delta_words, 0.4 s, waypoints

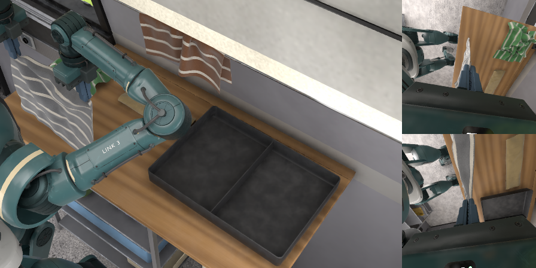R -283 989 928, 0 100 0, 62 0 79, 1. L -490 990 1081, 0 100 1, 61 -1 80, 3. Base. Camera 1290, 0 78 63, 100 0 0

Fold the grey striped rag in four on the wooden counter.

R right 13 down 15 near 11 tipaway 0 close 1 L right 9 down 15 near 9 tipaway 0 close 3 B500500500
